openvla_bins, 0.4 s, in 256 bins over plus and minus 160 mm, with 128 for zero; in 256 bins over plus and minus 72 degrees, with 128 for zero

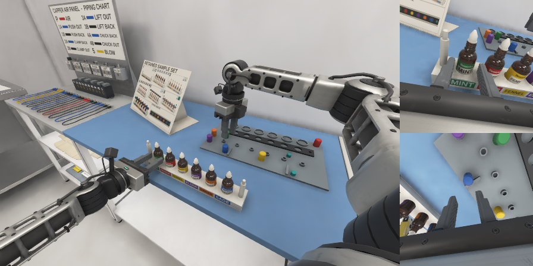R 103 -1 578, 0 84 54, 76 -35 55, 34. L -157 89 552, 50 -32 80, 86 28 -43, 41. Base. Camera 423, 0 -84 -55

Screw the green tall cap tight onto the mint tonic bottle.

137 104 195 128 77 94 78 135 122 137 128 128 128 95 128 128 128
